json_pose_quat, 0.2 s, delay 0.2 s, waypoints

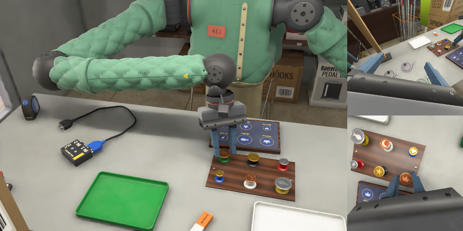R 670 71 40, 29 15 -94, 46 -89 0, 33. L 545 512 238, 86 -31 -39, -46 -81 -37, 110. Camera 1334 155 642, -77 -25 -59, -27 96 -6
{"right": {"position": [0.670, 0.071, 0.040], "rotation": [0.040, -0.958, -0.234, -0.163], "gripper": 0.033}, "left": {"position": [0.545, 0.512, 0.238], "rotation": [0.017, -0.775, 0.309, -0.550], "gripper": 0.110}}

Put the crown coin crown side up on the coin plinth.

{"right": {"position": [0.670, 0.072, 0.039], "rotation": [0.041, -0.956, -0.239, -0.163], "gripper": 0.050}, "left": {"position": [0.545, 0.512, 0.237], "rotation": [0.017, -0.775, 0.309, -0.551]}}
